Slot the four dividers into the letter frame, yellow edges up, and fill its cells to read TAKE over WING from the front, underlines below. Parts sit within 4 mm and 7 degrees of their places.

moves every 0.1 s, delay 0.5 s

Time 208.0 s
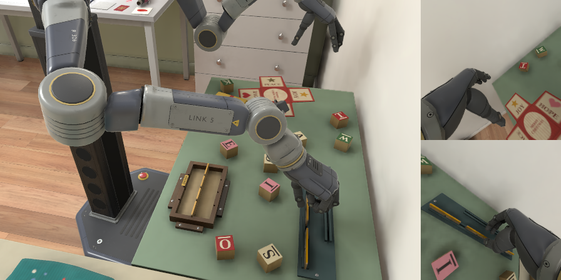C541 R549646366500600500598500478016t515531625i524563625m507562625r490540566l479539560e447579358 L575617489500600500405500532096t515512623i521394624m504394625r487393622l472396602e499619516

hold
R500505500
R500511500
R499513501
R499512502e503503502
R499508502
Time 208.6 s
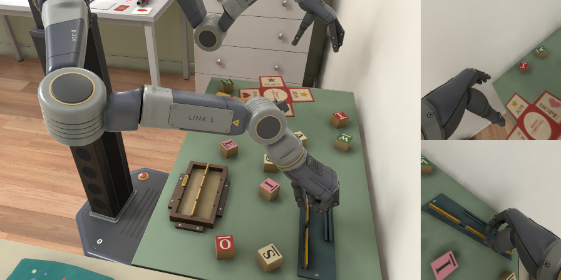C541 R549646366500600500598500478016t515531625i524563625m507562625r490540566l479539560e447579358 L575617488500600500405500532096t515512623i521394624m504394625r487393622l472396602e499619516

R499505501
hold
hold
Rt500506500i500495500m500496500
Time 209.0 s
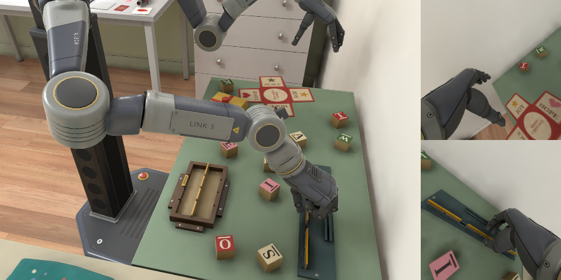C541 R549651366500600500598500478016t515531625i524563625m507562625r490540566l479539560e447582359 L575617488500600500405500532096t515512623i521394624m504394625r487393622l472396602e499619516

Rm500495500
Rt500507500i500494500
Rt500506499i500494500m500495500
Rt500506500i500494500m500495500
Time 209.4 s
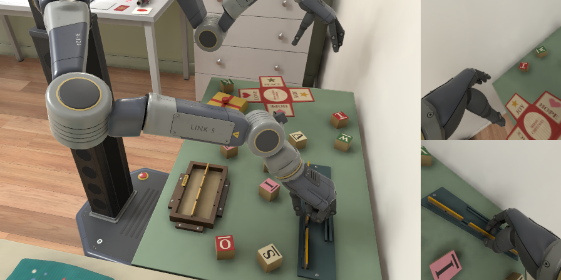C541 R549653366500600500598500478016t515531625i524563625m507562625r490540566l479539560e448582359 L575617488500600500405500532096t515512623i521394624m504394625r487393622l472396602e499619516

Rt500505500i499494500m500495500
Rt500503499i499498499m499499499
R499500500t501508497i499497498m499498498r500500498l500500499
R499499500t501510496i499496497m499497498r500500497l500500497
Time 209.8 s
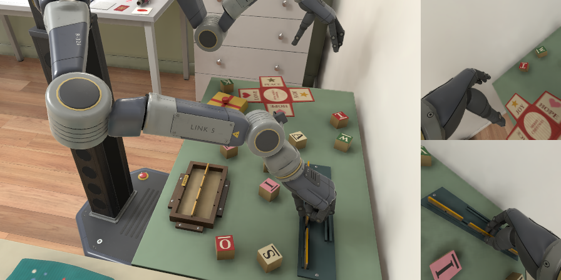C541 R549653366500600500598500478003t515538625i524556626m507557625r490540566l479539560e448582359 L575617488500600500405500532096t515512623i521394624m504394625r487393622l472396602e499619516

R499494501
R499486501500499500500m500498499r500500497l501500497
R498478501500497500500t501508497r500500497l501501497
R496473502499494500500
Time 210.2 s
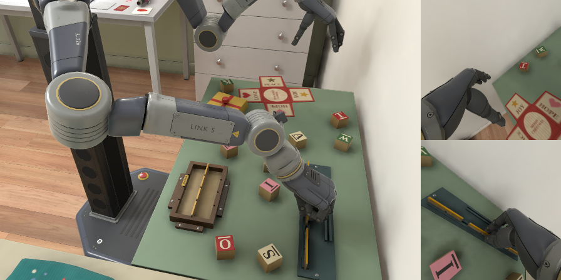C541 R549653366500600500598500478000t515539625i524553626m506554625r490540566l479539560e448582359 L575617489500600500405500532096t515512623i521394624m504394625r487393622l472396602e499619516

R493474503499488500500m500496498r500500497l500500498
R488477504499484500500l500500498e490486493
R483482506498482500500r500500497l500500498
R479487508498481500500
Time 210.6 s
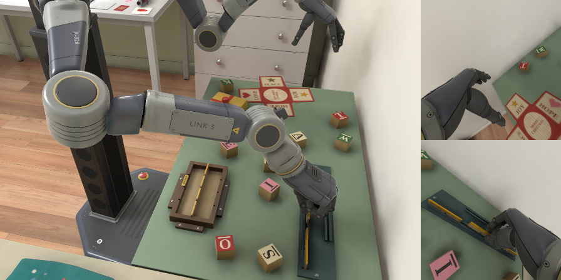C541 R549649366500600500598500479000t515541624i524554625m506555625r490540563l479539556e447581359 L575617488500600500405500532096t515512623i521394624m504394625r487393622l472396602e499619516

R477491508499482500500
R475494508499482500500r499501499l500501499
R475497509499481500500
R475499509499481500500e483503499
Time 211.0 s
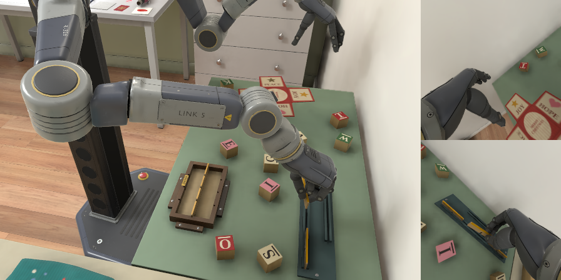C541 R544638368500600498600500502000t515540624i524554625m507555625r491540559l479540553e441574355 L575617488500600500405500532096t515512623i521394624m504394625r487393622l472396602e499619516

R475500509498482500500r500502499
R474500508498482500500
R474499508499481499500
R475499508499481499500
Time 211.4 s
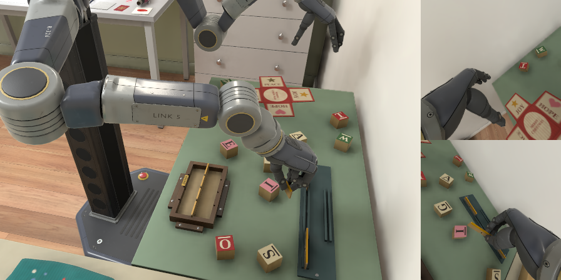C541 R535635371501600496597500526000t515540624i524554625m507555625r490541558l479541552e434575354 L574617488500600500405500532096t515512623i521394624m504394625r487393622l472396602e499619516

R475500508498482499500
R474500509499482499500e488501501
R474499509499482500500
R475499508499482500500
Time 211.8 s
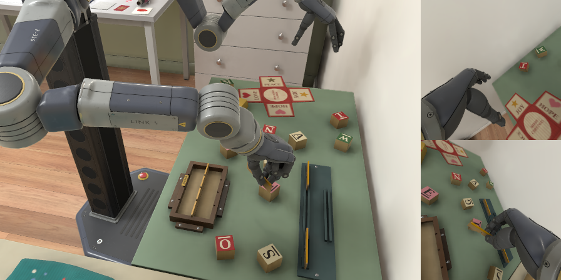C541 R523635375504600494584500555000t515540624i524554625m507555625r490542557l479541552e424578355 L575617488500600500405500532096t515512623i521394624m504394625r487393622l472396602e499619516

R475501508499482499500
R475503508499481499500
R476507508499481499500
R478510508499482499500e494503502
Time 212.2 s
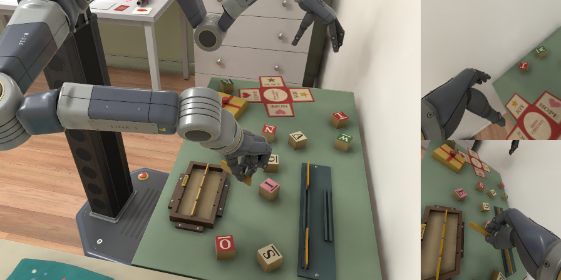C541 R513635378507600494568500573000t515540624i524554625m507555625r490542557l479541552e419579355 L574617488500600500405500532096t515512623i521394624m504394625r487393622l472396602e499619516

R483512506499484499500e498502501
R488514503500487499500e501503501
R494514502500493500500e503507502
R497513502500497500500e503507502
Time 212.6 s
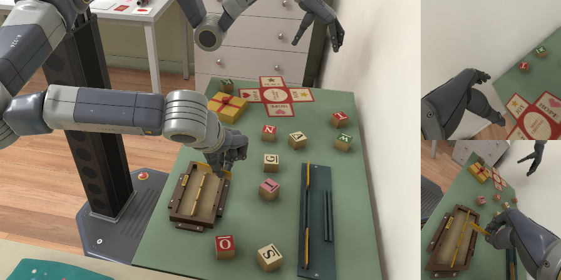C541 R502637382511599494541501591000t515540624i524554625m507555625r490542557l479541552e412581357 L574617488500600500405500532096t515512623i521394624m504394625r487393622l472396602e499619516

R499509502
R499504501
hold
hold
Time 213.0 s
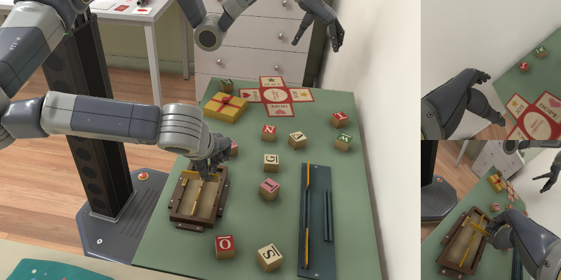C541 R496643383513599496523501597000t515540624i524554625m507555625r490542557l479541552e411583358 L575617488500600500405500532096t515512623i521394624m504394625r487393622l472396602e499619516

hold
R499502502493501499500
R499504503488501498500
R499503503491501498500
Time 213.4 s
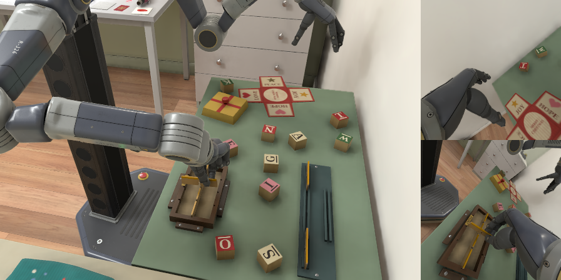C541 R496646383513599496522500597000t515540624i524554625m507555625r490542557l479541552e412584358 L575617488500600500405500532096t515512623i521394624m504394625r487393622l472396602e499619516

R500501501496501499500
R502501500498500500500
R502501501
R501501502500500501500
R500502502
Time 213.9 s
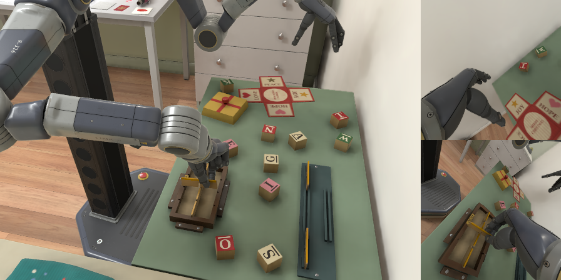C541 R496647384515598486523511597000t515540624i524554625m507555625r490542557l479541552e410583358 L575617488500600500405500532096t515512623i521394624m504394625r487393622l472396602e499619516

R500502503501501502500
R500502503501502502500
R500501502501503501500
R499500501502504501500
